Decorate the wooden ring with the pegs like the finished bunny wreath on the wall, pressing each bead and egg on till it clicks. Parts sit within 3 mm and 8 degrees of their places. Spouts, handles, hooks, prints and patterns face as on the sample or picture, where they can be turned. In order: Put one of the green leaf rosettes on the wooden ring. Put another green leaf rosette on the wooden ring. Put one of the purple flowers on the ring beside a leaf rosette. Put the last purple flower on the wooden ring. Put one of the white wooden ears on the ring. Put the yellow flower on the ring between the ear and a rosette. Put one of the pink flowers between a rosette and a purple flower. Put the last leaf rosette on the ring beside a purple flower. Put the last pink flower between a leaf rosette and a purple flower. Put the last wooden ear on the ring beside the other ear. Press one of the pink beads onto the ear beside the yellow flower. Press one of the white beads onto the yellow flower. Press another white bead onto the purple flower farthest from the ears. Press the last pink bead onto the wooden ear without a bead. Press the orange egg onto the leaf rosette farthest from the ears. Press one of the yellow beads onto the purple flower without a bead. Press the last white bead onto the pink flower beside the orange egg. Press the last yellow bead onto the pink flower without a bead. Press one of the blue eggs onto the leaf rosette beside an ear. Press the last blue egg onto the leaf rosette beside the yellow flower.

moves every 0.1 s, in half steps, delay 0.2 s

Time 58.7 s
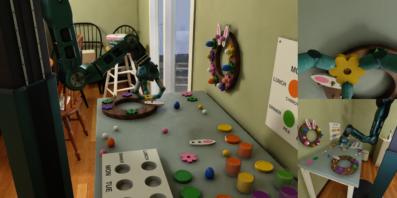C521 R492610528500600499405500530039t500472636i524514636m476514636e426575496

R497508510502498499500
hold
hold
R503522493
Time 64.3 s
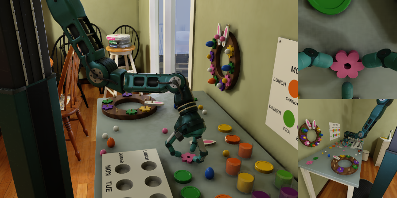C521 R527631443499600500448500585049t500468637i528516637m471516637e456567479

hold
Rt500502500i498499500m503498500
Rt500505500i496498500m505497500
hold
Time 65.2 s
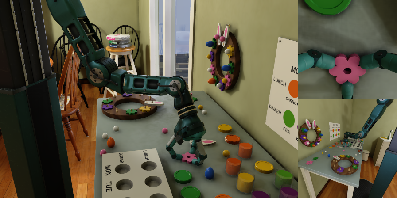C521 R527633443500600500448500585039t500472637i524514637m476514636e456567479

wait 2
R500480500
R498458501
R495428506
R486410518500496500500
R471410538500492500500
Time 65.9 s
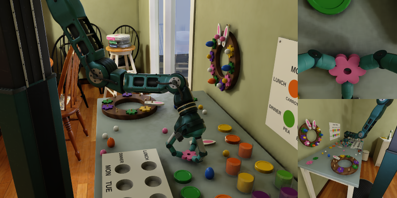C521 R526627443500600500448500586039t500472637i524514636m476514636e454567480

R453428558500486500500
R441454575501484502500
R435476584501484502500
R430492588501484502500
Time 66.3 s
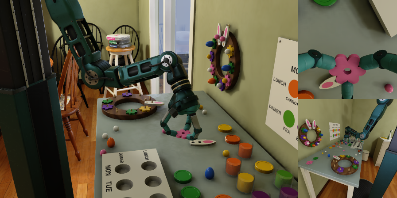C521 R520610452501600499442501582039t500472637i524514636m476514636e446571484

R430500588501484502500
R430502588501484502500
R430502588501484502500
R431502589501484502500
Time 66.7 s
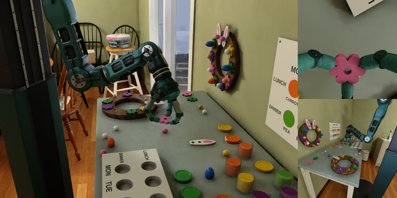C521 R505608470500600499434501575039t500472637i524514636m476514636e430574490

R433502588501484502500
R432500587503484500500
R432500587503484500500
R430502588501484502500
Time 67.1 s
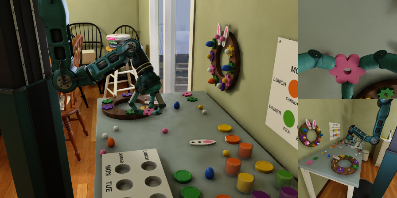C521 R491609488500600499425501567039t500472637i524514636m476514636e416575490

R431502589501484502500
R433502588501484502500
R433502588501484502500
R431506589501484502500
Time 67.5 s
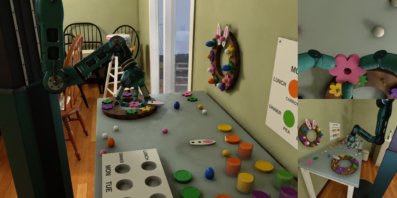C521 R477608506501600499418501558039t500472637i524514636m476514636e410574483

R435512587501486502500
R447522570501488502500
R462530550501490502500
R480522527
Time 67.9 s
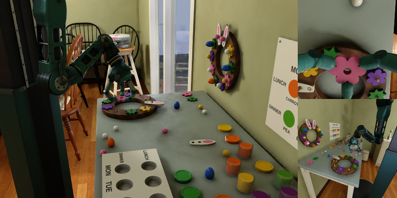C521 R463610524501600499413501548039t500472637i524514636m476514636e414574480

hold
hold
hold
R501524494503500500500t500504498i497498498m504496498
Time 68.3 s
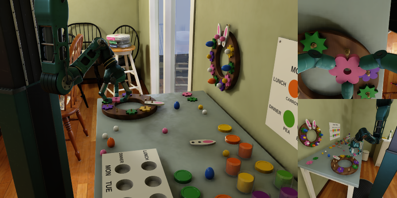C521 R459614529500600499411501545039t500472637i524514636m476514636e415574480

R501546492m504496498
R500548490m504496498
R500536497m504496498
R500532500m504496498
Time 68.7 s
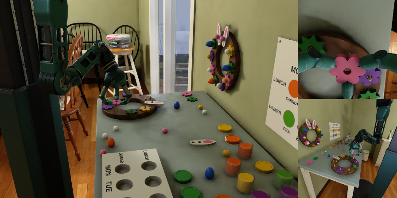C521 R460619528500600500411500545039t500472637i524514636m476514636e414574478

R500528500m504496498
R500516500m504496498
R500506500m504496498
Rm504496498
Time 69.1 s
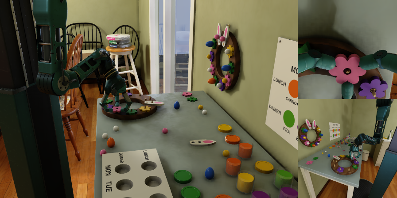C521 R460626527500600500411500546039t500472637i524514636m476514636e413574477

Rm504496498
Rt500503498i498498499m503497498
Rt500501500i499499500m501499500
Rt500499500i501500500m499500500
Rt500498500i501501500m499501500
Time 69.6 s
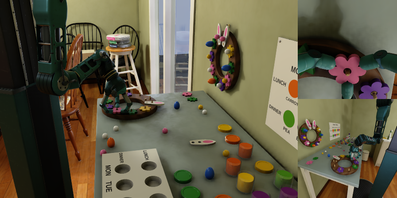C521 R460626527500600501411500545039t500472637i524514636m476514636e413574477

Rt500497500i502501500m498501500
Ri502501500m498501500
Rt500498500m498501500
hold
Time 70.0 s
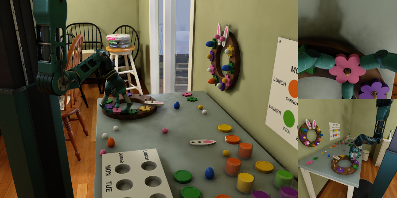C521 R460626527500600501411500545042t500470637i525515636m475515637e413574477

R500498500
R500490500
R500478500
R502454499
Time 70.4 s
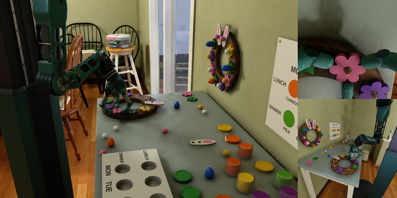C521 R460626527500600501411500546045t500469637i526515637m473515637e413574477

R503430498
R511408495500496500500
R521402488498492501500
R540410473498488501500
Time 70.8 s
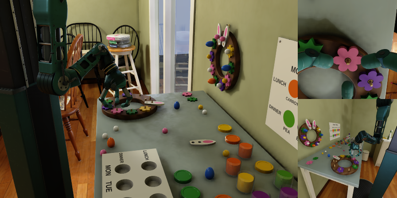C521 R460615527500600501411500545045t500469637i526515637m473515637e414574479

R559428459500486500500
R576458448500484500500
R582486443499484498500
R572508450499488498500
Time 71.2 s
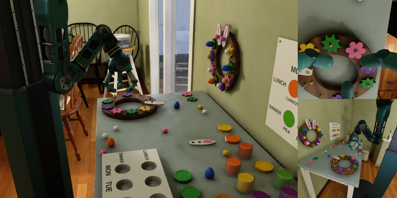C521 R470597521500600501407499537046t500469637i527515637m473515637e416575486

R555518463499490498500
R529516482
hold
R500502500
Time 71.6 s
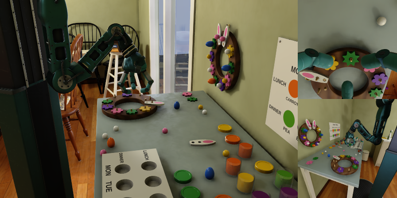C521 R483599511499600501404499529046t500469637i526515637m473515637e417575489

hold
B500500501
B505500509
B513500525
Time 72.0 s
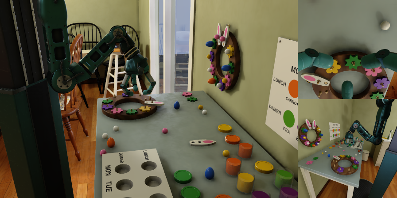C521 R483599511500600500404500529046t500469637i527515637m473515637e416575489

R501500502 B523501544
B531502560
B536502568
R506502501 B538502570
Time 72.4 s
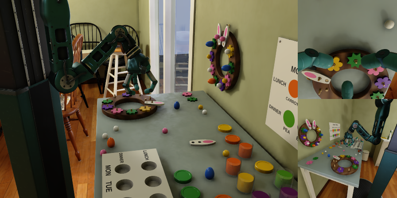C521 R487599516500600500402500521046t500469637i527515637m473515637e425575487

B536502567
R497500502500498500500 B531502560
B524501547
R497498500500500500500 B515501529
